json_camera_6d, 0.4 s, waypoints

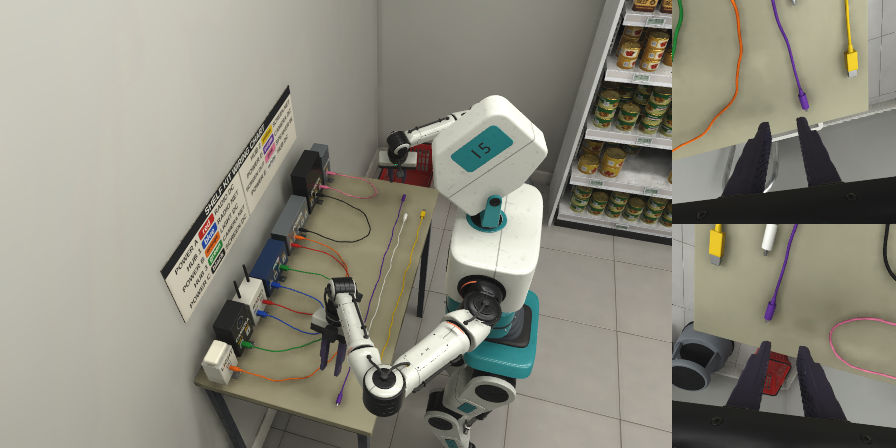R 228 -168 1984, 9 38 92, -99 -6 12, 32. L -14 393 1462, -11 88 46, 89 30 -35, 32. Base. Camera 1431, -6 -69 -72
{"right": {"position": [0.228, -0.168, 1.984], "rotation": [-0.098, 0.925, -0.368, -0.991, -0.056, 0.124], "gripper": 0.032}, "left": {"position": [-0.014, 0.393, 1.462], "rotation": [0.447, -0.367, 0.816, 0.888, 0.296, -0.352], "gripper": 0.032}, "base": [0.000, 0.000, 0.000]}

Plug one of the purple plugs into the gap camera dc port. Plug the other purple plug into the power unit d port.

{"right": {"position": [0.253, -0.151, 1.996], "rotation": [-0.243, 0.908, -0.342, -0.957, -0.167, 0.237], "gripper": 0.032}, "left": {"position": [0.003, 0.433, 1.455], "rotation": [0.311, -0.401, 0.862, 0.949, 0.181, -0.259], "gripper": 0.032}, "base": [0.000, 0.000, 0.000]}
